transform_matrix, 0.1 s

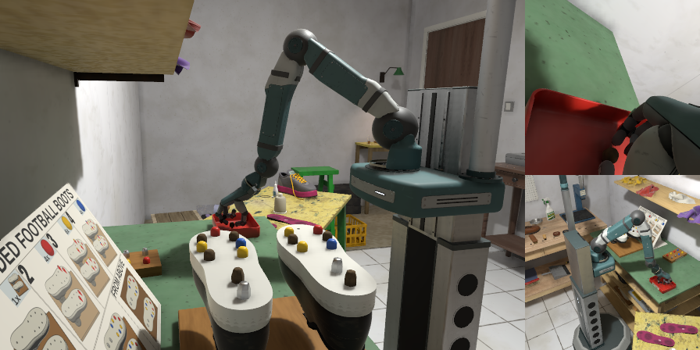R 448 -281 11, 0 0 -100, 79 -61 0, 13, tips 17 27 107, 17 67 108, 6 45 69. Base. Camera 638 882 409, -24 -95 -19, -97 24 1
matrix: 0.609 0.793 0.000 0.448 0.793 -0.609 -0.002 -0.281 -0.002 0.001 -1.000 0.011; gripper: 0.013; thumb: 0.017 0.027 0.107; index: 0.017 0.067 0.108; middle: 0.006 0.045 0.069
base: 0.000 0.000 0.000

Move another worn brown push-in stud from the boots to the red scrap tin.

matrix: 0.607 0.795 0.001 0.448 0.795 -0.607 0.000 -0.281 0.001 0.001 -1.000 0.024; gripper: 0.012; thumb: 0.017 0.028 0.106; index: 0.017 0.066 0.108; middle: 0.006 0.044 0.073
